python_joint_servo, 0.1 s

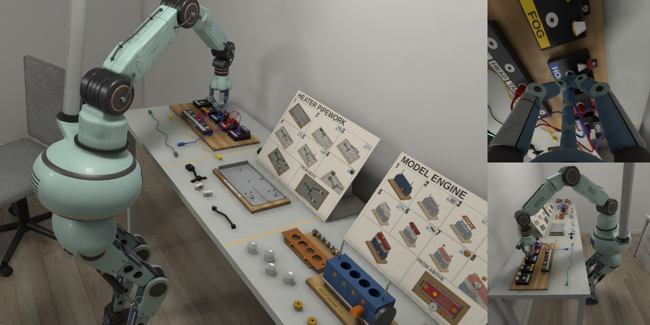R joints -28 43 78 -5 52 78, 509 278 72, 0 0 -100, 68 -73 0, 0, tips 0 -4 147, 6 2 147, -10 5 147. Torso joints 258. Base. Camera -364 -1293 807, 48 73 -48, 86 -50 9
arm.servo_j([-0.485, 0.750, 1.359, -0.095, 0.903, 1.356])
arm.gripper.move(0.000)
arm.move_thumb(0.000, -0.004, 0.147)
arm.move_index(0.006, 0.002, 0.147)
arm.move_middle(-0.010, 0.005, 0.147)
torso.move(0.258)
base.move(0.000, 0.000, 0.000)

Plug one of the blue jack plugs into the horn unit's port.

arm.servo_j([-0.482, 0.769, 1.357, -0.095, 0.891, 1.355])
arm.move_thumb(0.000, 0.006, 0.141)
arm.move_index(-0.008, -0.004, 0.139)
arm.move_middle(0.005, -0.003, 0.139)
